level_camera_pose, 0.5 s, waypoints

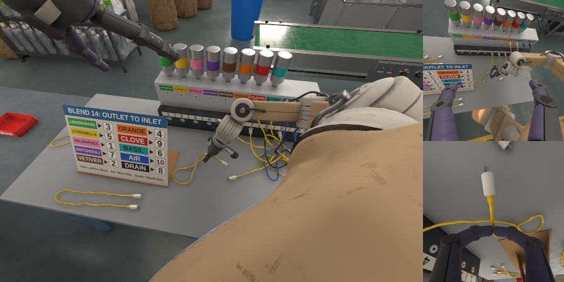R -9 631 408, -28 94 18, -56 -1 -83, 0, tips 0 -8 130, 0 7 130. L -133 149 288, 33 82 48, 94 -25 -22, 126, tips 0 75 146, 0 -74 147. Base. Head -45 52. Camera 703, 0 79 61, 100 0 0
R498658352472594518444499417000t500500500i500500500 L467537322533582548594475478126t500500500i500500500 B500500500 E500500

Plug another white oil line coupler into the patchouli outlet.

R488649365479593531416500445000t500518485i500473477 L467537322533581548594475478126
